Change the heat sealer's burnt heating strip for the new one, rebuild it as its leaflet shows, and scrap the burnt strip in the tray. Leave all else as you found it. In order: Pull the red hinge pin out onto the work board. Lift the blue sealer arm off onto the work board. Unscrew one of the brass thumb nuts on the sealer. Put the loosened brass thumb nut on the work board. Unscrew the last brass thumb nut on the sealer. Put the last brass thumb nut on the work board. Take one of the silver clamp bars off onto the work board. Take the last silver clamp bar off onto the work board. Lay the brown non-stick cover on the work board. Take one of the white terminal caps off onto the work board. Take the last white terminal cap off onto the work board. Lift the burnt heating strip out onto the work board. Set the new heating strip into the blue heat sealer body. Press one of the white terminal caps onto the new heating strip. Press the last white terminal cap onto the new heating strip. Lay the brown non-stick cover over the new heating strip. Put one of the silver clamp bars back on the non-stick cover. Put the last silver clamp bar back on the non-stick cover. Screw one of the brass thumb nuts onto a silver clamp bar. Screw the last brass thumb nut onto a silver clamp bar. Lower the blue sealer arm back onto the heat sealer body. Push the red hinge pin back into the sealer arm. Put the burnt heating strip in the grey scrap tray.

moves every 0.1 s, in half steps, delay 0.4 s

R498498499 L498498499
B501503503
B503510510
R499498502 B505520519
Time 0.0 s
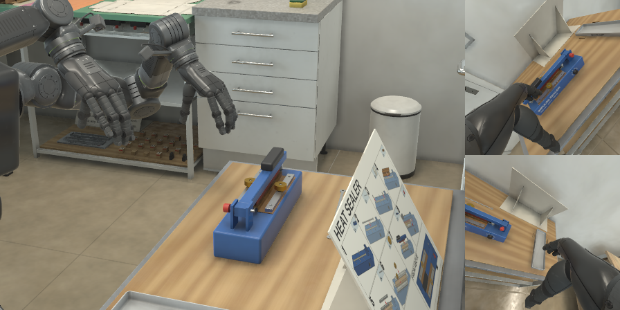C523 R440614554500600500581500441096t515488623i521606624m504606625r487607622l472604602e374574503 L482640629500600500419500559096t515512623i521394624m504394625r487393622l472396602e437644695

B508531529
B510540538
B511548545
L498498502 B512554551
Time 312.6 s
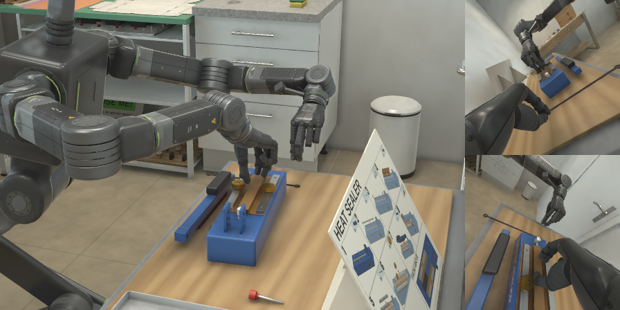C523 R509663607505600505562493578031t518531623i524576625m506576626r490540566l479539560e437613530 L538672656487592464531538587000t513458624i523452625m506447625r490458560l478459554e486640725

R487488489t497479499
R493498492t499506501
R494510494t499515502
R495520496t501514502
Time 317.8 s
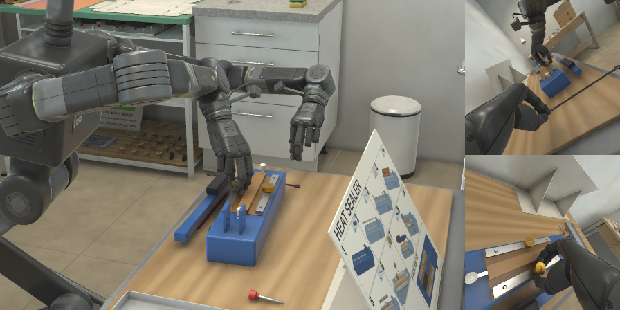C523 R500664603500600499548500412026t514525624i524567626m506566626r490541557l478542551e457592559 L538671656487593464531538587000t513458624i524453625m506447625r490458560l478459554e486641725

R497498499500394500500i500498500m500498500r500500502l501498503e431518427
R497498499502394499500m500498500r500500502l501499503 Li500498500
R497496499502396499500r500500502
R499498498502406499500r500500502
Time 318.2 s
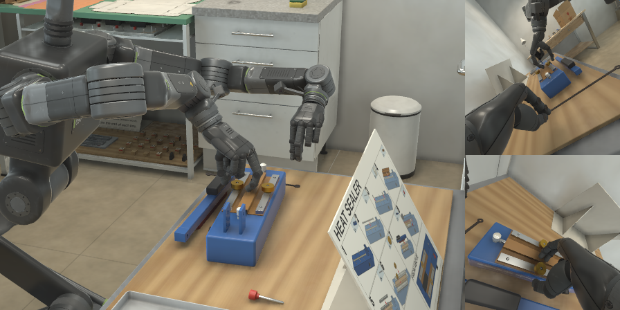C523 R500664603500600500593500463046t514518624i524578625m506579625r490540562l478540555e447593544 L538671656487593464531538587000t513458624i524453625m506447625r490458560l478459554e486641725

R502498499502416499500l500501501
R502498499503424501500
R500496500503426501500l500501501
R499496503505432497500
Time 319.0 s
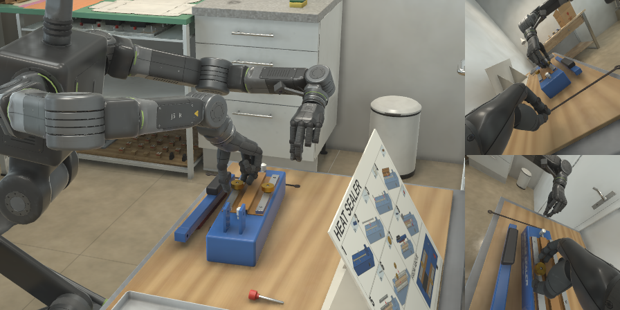C523 R500664603500600500568500573045t515517624i524576625m506577625r490540566l479539559e432601528 L538671656487593465531538587000t513458624i523453625m506447625r490458560l478459554e486640725

R502496547
R518500543t501504500
R537498527t500507500
R544498507t498508500
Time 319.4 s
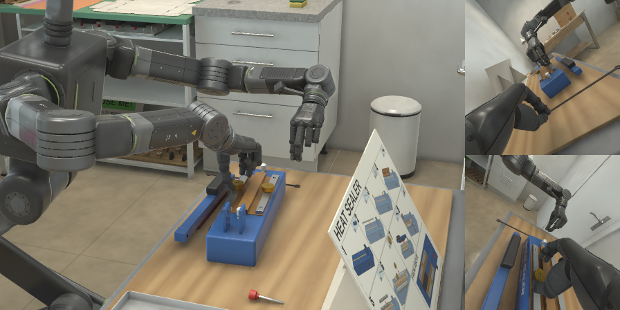C523 R501663606511598515556481581046t514515624i524576625m506576625r490540566l479539559e428607525 L538671656487593465531538587000t513458624i523453625m506447625r490458560l478459554e486641725

R537498480t495506500
R524500462t494502500
R500500456t495499500
R479500461t497497500
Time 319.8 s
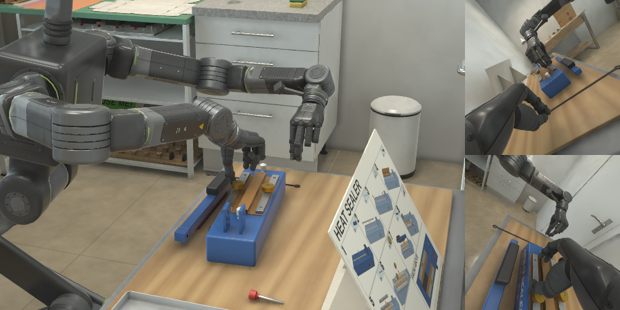C523 R504662613510598516556481581045t520517624i524576625m506576625r490540566l479539559e434606529 L538671656487593464531538587000t513458624i523453625m506447625r490458560l478459554e486640725

R462500478t499495501e467498480
R454500497t501492501
R456500519t505488502
R465502535t511486502
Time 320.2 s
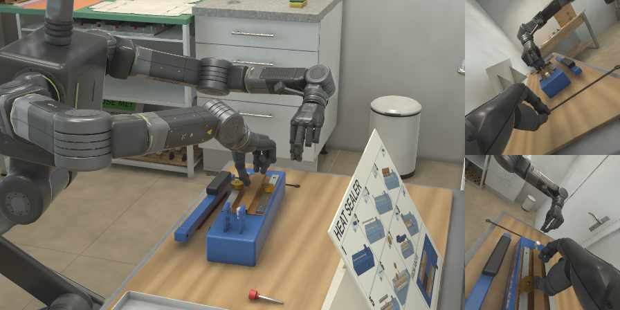C523 R509662607511598516556481581038t513523624i524576625m506576625r490540566l479539559e434609528 L538671656487593465531538587000t513458624i523453625m506447625r490458560l478459554e486640725

R486502548t516492502
R503504549
R518504538t528502503
R527506519t530510504
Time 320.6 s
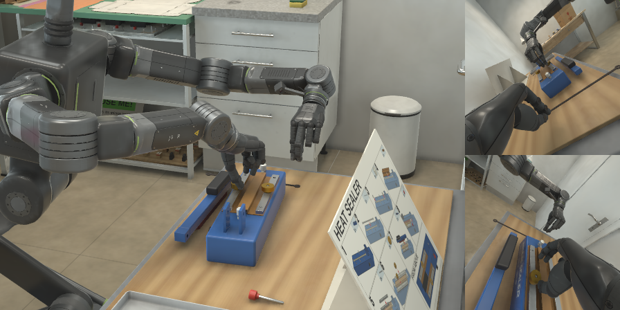C523 R503662606512598515555480581043t500518623i524576625m506576625r490540566l479539559e429608525 L538671656487593465531538587000t513458624i523453625m506447625r490458560l478459554e486640725

R527504498t533517503
R517504485t532522501e502512499
R497502476t527526499e483508487
R477502477t521527497e473506481
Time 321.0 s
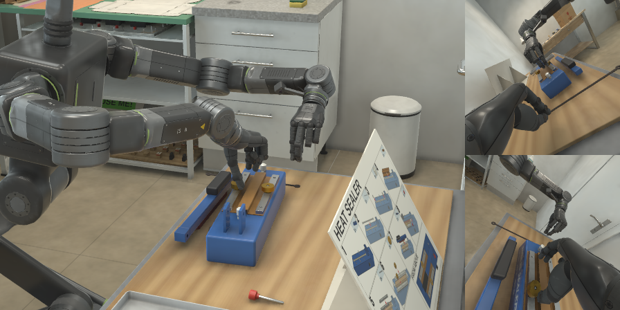C523 R506662610512598514555482582061t498501622i524576625m506576625r490540566l479539559e434607528 L538671655487593465531538587000t513458624i523453625m506447625r490458560l478459554e486640725

R459502489t516524496e467502480
R450500506t514519496
R447496517t514513497
R453498518499502505500t518508498
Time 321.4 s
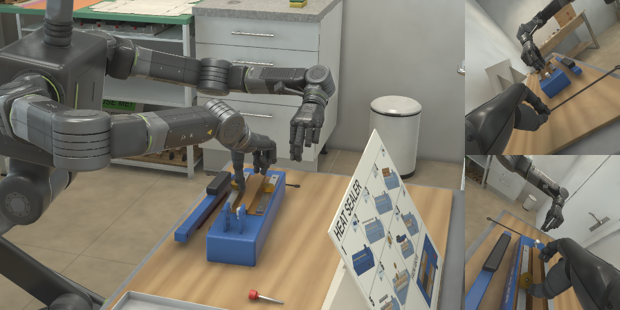C523 R509662605511598515555482582051t519510625i524576625m506576625r490540566l479539559e434609528 L538671656487593465531538587000t513458624i523453625m506447625r490458560l478459554e486641725

R470504508488502514500t520505498
R487512498479502519500t520503498
R495510499481502516500t519500499
Rt519496500
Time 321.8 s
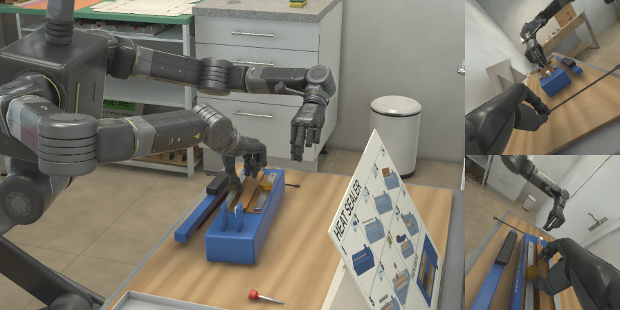C523 R503662604512598515555481581036t513526623i524576625m506576625r490540566l479539559e428609525 L538672655487593465531538587000t513458624i523453625m506447625r490458560l478459554e486640725

R497498502t500494501
Rt488491502
Rt484493502
Rt488496501
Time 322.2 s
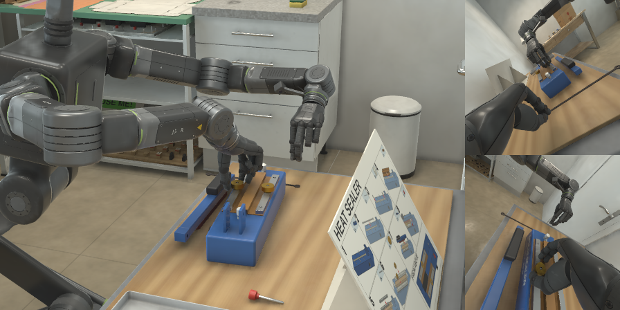C523 R500664603503600505556494583035t530527622i524576625m506576625r490540566l479539559e431606526 L538671656487593464531538587000t513458624i523453625m506447625r490458560l478459554e486640725

hold
Rt497499500
Rt499501500
R498496501497500502500t499505500i500496500m500496500
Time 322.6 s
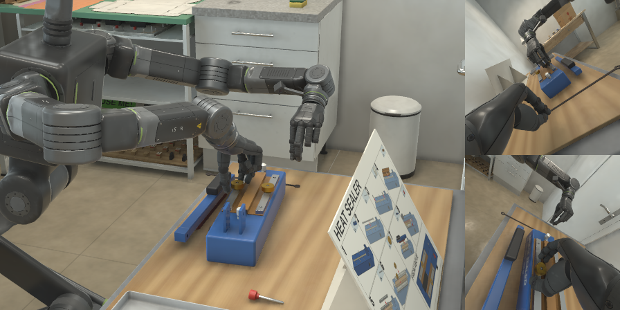C523 R500664603503600504557495582043t519519624i524576625m506576625r490540566l479539559e431605527 L538671656487593465531538587000t513458624i523453625m506447625r490458560l478459554e486640725

R500494500492500507500
R501494502491500505500t499505500i500496500m500496500
R499496503495500503500t500504500i500496500m500496500
Rt500504500i500496500m501496500
R497498499t500504500i500496500m501496500
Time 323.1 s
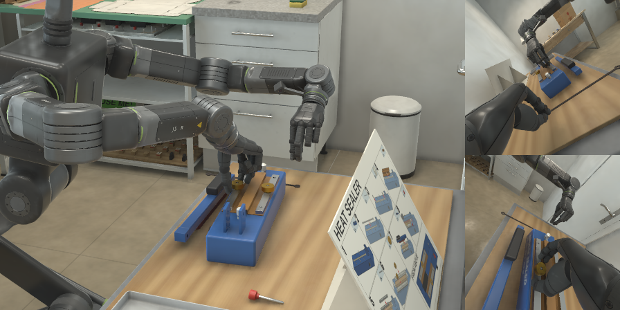C523 R500664602502600503557496582040t516520625i524574625m506575625r490540566l479539559e431605527 L538671656487593465531538587000t513458624i523453625m506447625r490458560l478459554e486640725

R497498499500516500500t500505500i500496500m500496500
R498498501500544500500t500505500i500496500m500496500e496468505
R497498502500566500500t500502500i500496500m500496500
R497498502500574500500t500499499i500496500m500496500e502480508 Le501500497
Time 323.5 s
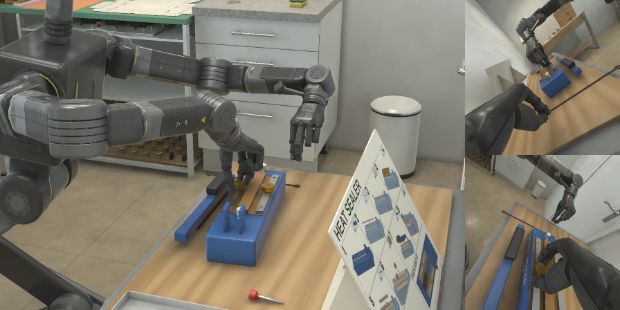C523 R501664602500600500557500582029t515525625i524569625m506570625r490540566l479539559e433604528 L538671656487593464531538587000t513458624i523453625m506447625r490458560l478459554e486640725

R498498501500578500500t500504499i500499500m500499500e514510508
R500498500500584500500t501511497i499497499m499496498r500500498l500500499
R500498500500592500500t501517496i499494498m499493497r500500497l500500497
R500496500499602498500t502517495i499492497m500493497l501500497
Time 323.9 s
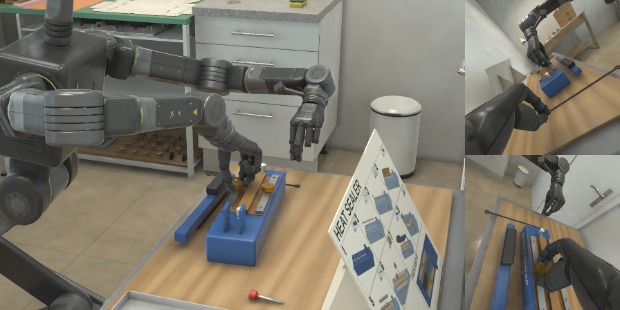C523 R500664602500600500578500562023t515528625i524565625m507566625r490540566l479539559e432599529 L538671656487593465531538587000t513458624i523453625m506447625r490458560l478459554e486641725

R501496502499612498500t504517495i499491497r500500497e572480567
R501496502499616498500t507516496m500493498r500500497l501501498
R500496500499608498500t509516495l500500498e572482583
R499498498498588501500t510516495i497494498m499492497r500500497l500500498
